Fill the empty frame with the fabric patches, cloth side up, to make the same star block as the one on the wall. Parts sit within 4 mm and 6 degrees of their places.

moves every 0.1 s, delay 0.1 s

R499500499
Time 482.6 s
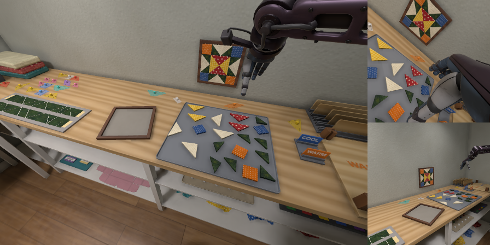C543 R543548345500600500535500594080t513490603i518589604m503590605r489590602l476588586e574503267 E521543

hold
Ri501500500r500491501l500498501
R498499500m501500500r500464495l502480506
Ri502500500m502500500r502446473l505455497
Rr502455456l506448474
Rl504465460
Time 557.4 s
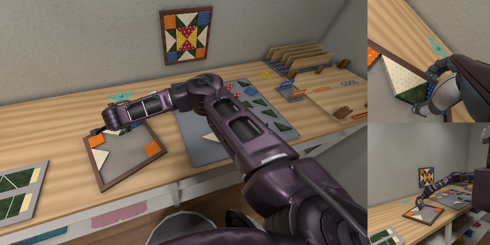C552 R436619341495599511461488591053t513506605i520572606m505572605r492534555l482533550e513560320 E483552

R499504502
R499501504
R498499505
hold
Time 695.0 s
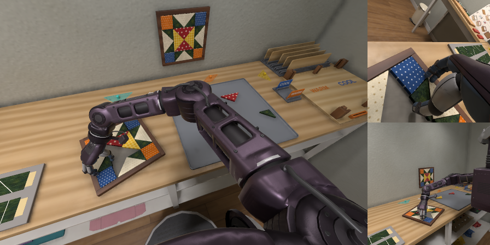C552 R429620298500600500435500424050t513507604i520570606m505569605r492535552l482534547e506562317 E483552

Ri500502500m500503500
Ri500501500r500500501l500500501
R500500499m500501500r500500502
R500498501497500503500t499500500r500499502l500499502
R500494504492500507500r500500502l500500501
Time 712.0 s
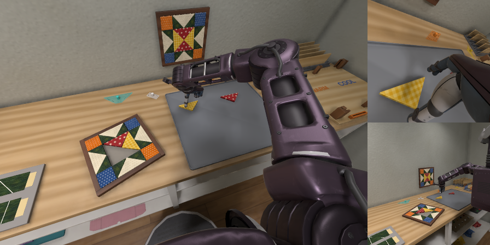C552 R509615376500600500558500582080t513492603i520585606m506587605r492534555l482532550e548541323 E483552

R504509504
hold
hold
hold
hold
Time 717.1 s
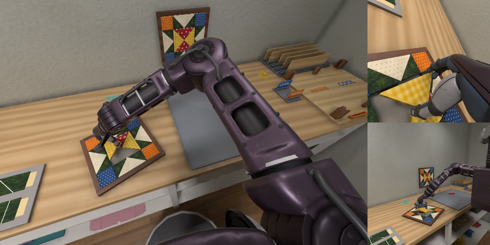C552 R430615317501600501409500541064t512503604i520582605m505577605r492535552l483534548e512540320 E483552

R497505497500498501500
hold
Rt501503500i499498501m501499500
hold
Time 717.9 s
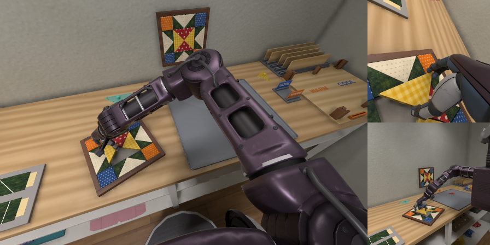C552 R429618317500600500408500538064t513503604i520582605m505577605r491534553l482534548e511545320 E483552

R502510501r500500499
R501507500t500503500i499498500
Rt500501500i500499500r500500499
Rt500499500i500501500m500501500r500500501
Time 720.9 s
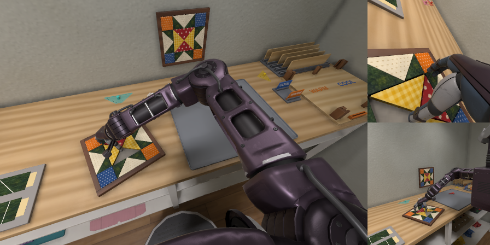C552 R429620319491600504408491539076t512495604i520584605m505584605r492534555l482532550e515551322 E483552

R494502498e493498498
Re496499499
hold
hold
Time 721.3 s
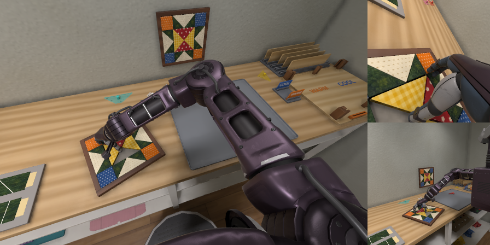C552 R428621318491600504408491539076t512495604i520584605m505584605r492534555l482532550e514551321 E483552

hold
hold
R499494499498500495500t500497500i500503500m500504500
R499487500497501491500
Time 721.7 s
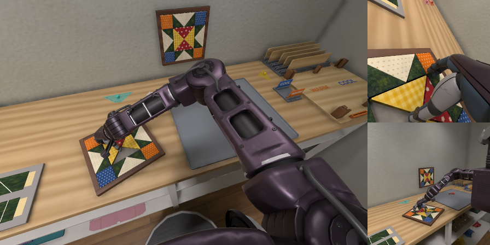C552 R428620318491600504408491539076t512495604i520584605m505584605r492534555l482532550e514551321 E483552

R504479503497503493500
R512475506499505497500
R525476513500509499500e521479504
R535482518500513500500e531484506
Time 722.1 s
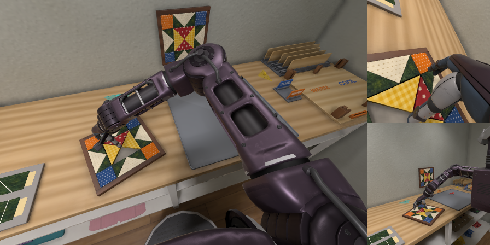C552 R430613320500600500409500543080t512492604i520587605m505587605r492534555l482532550e513541321 E483552

R543488522500517500500e536488506
R548492525500520500500
R550496527500520499500
R551499527500520499500
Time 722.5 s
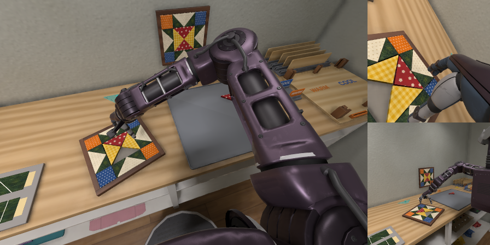C552 R447607329500600500421500562080t512492604i520587605m505587605r492534555l482532550e527536323 E483552

R551500527500520500500e539498499
R551500526500520500500
R550499526500520499500
R551499527500521499500
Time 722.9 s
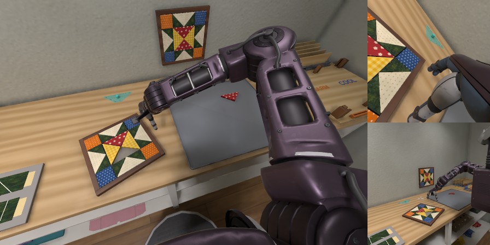C552 R468606340500600500442500581080t512492604i520587605m505587605r492534555l482532550e544535323 E483552

R551500527500521499500e534501493
R551500527500521500500e531501492
R550500527500520500500e529501491
R551500527500520499500e528502490
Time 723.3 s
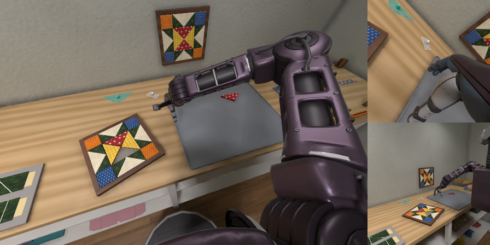C552 R489607352500600500468500595080t512492604i520587605m505587605r492534555l482532550e559537320 E483552

R552500527500521499500e525503490
R551499528501521500500e523502490
R551499527501520499500
R551499527500520499500
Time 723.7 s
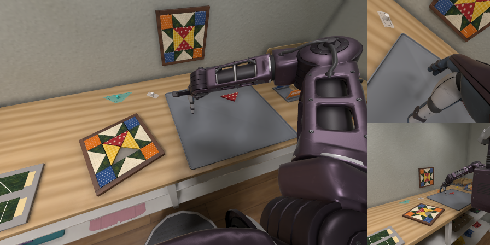C552 R510607363500600500497500600080t512492604i520587605m505587605r492534555l482532550e569537316 E483552

R550499527500520500500
R550499527501520500500e511503494
R551499527501521499500e507502496
R551500527500521499500e503502498
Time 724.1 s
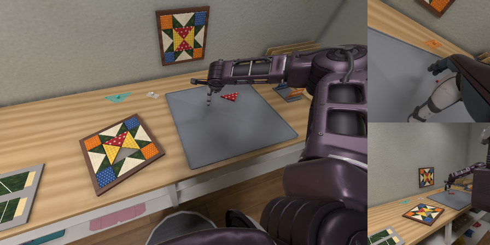C552 R531607375500600499525501597080t512492604i520587605m505587605r492534555l482532550e576539313 E483552

R550503527500520499500e502511500
R550506527501520499500e499516503
R546512524501519500500
R539516521500516500500
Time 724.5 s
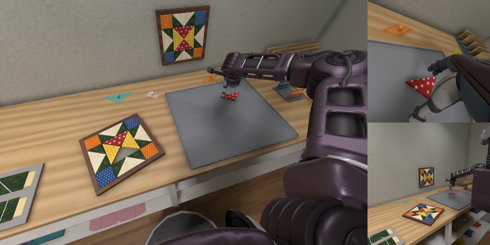C552 R551608387500600499552500586080t512492604i520587605m505587605r492534555l482532550e576542313 E483552

R528519515500511499500
R518519510501508499500
R509513504
hold
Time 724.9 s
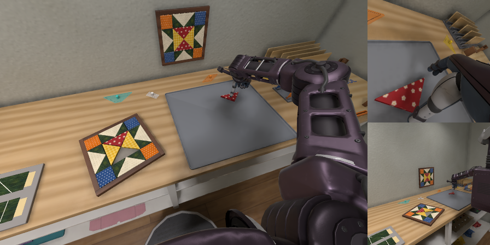C552 R565616393500600499566501575080t512492604i520587605m505587605r492534555l482532550e572549315 E483552

hold
hold
hold
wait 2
R498499499
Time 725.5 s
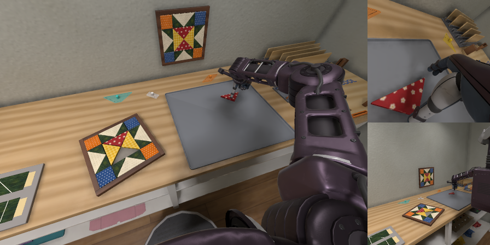C552 R565617394500600500567500574080t512492604i520587605m505587605r492534555l482532550e572550316 E483552

hold
hold
hold
R499504498
R498508498
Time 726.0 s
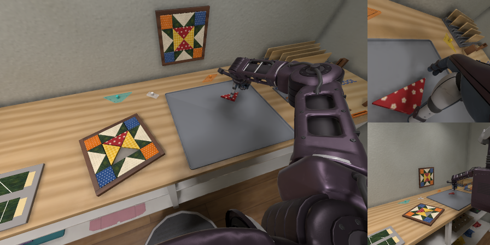C552 R565617394500600500567500574080t512492604i520587605m505587605r492534555l482532550e572550316 E483552

R498510498
R499509498
R500506498
R499503499t500506500i500495500m500494500
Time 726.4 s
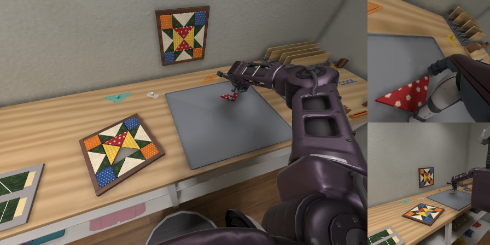C552 R565621394500600500567500574080t512492604i520587605m505587605r492534555l482532550e571552316 E483552

R499501499m500489500
Rt500506500i500495500m500495500
R500500499t500505500i500495500m500495500
Ri500498500
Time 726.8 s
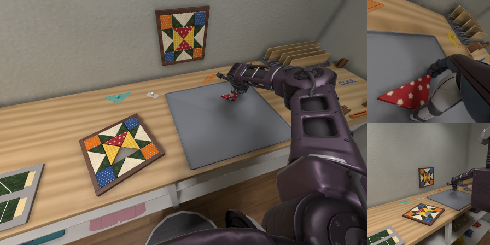C552 R565622394500600500567500574070t513498604i520581605m505579605r492534555l482532550e571552316 E483552

Rt500504500i500498500r500500499l501501499
R499497499t500505500i500498500m500498500r500500498l501501498
R499488499
R499479499i500496501m501497500r500500498l500500498
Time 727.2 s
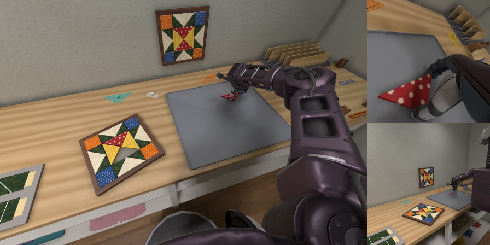C552 R565622394500600500567500574066t513500604i520580605m505578605r492534554l482533549e571553316 E483552

R499482498t500504501
hold
R500498499
hold
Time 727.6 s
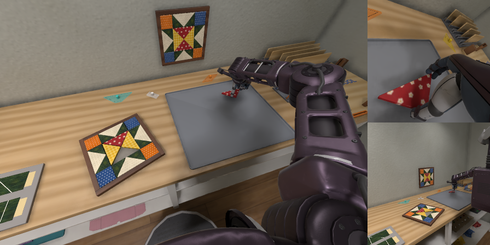C552 R565617394500600500567500574065t512500604i521579606m505577605r492534553l482533548e572550316 E483552

hold
R494488496500496500500
R488478491500491500500e511485494
R478476485500484500500e517483489
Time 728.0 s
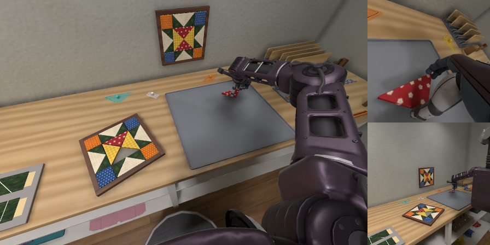C552 R564615393500600500566500576065t512500605i521579606m505577605r492534553l482533547e573549315 E483552

R470481479500478500500e520486486
R462487474500471501500e520490486
R458492471500467501500
R456495470500465500500t501504500i498498500m500499500
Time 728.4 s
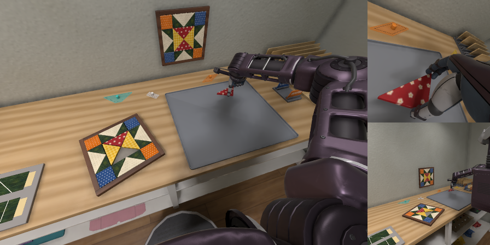C552 R553608386500600500541500591065t512500605i521579606m505577605r492534552l482533547e580543310 E483552

R455498470500465500500
R455500470499465500500
R455500470499465501500e503497497
R455500470499465501500e498495501
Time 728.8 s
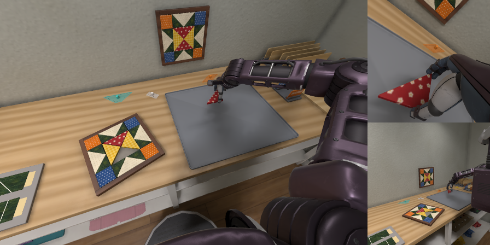C552 R535606374501600500493500600065t513500604i520579605m505577605r492534552l482533547e585543307 E483552

R455500470500465500500
R454500470500464500500
R455500470500465501500
R455499470499465501500
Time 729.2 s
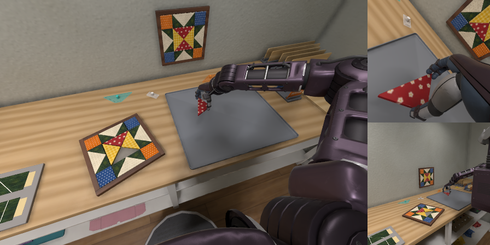C552 R518607362501600500447500585065t513501604i520579605m505577605r492534552l482533547e584541308 E483552

R455499471499465500500e482494512
R454500470500465500500e476496515
R454500470500465500500e475499515
R455500470500465501500e474504515
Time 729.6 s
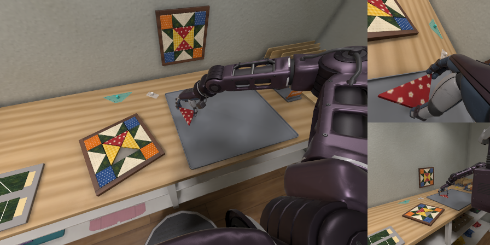C552 R499606350500600500413500549065t513501604i520579605m505577605r492534552l482533547e576539312 E483552

R456500470500465501500
R455500470500464500500
R455500470500465500500
R456500470500465500500
